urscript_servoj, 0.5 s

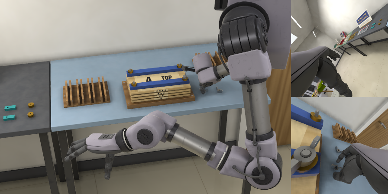R joints -28 17 85 -21 -70 118, 172 -493 23, 0 1 -100, -20 -98 -1, 17, tips 15 24 124, 22 69 126, 5 43 75, -11 40 66, -27 38 60. L joints -20 18 130 0 -50 0, 432 342 310, 41 23 -89, -91 21 -36, 96, tips 15 12 123, 26 -105 124, 5 -106 125, -16 -106 122, -40 -102 103. Torso joints 658. Base. Camera 62 1276 1264, 17 -79 -59, -98 -19 -3
servoj([-0.4852, 0.2963, 1.4883, -0.3642, -1.2236, 2.0525]) # right
rq_move(210) # right
set_thumb([0.015, 0.024, 0.124]) # right
set_index([0.022, 0.069, 0.126]) # right
set_middle([0.005, 0.043, 0.075]) # right
set_ring([-0.011, 0.040, 0.066]) # right
set_little([-0.027, 0.038, 0.060]) # right
servoj([-0.3520, 0.3138, 2.2697, -0.0008, -0.8677, -0.0012]) # left
rq_move(0) # left
set_thumb([0.015, 0.012, 0.123]) # left
set_index([0.026, -0.105, 0.124]) # left
set_middle([0.005, -0.106, 0.125]) # left
set_ring([-0.016, -0.106, 0.122]) # left
set_little([-0.040, -0.102, 0.103]) # left
set_torso([0.658])
set_base([0.000, 0.000, 0.0000])

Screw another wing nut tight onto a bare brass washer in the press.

servoj([-0.4739, 0.2894, 1.4559, -0.3749, -1.2021, 2.0590]) # right
rq_move(240) # right
set_thumb([0.015, 0.032, 0.124]) # right
set_index([0.021, 0.060, 0.126]) # right
set_middle([0.005, 0.043, 0.074]) # right
set_little([-0.027, 0.038, 0.059]) # right
set_base([0.000, 0.000, 0.0001])
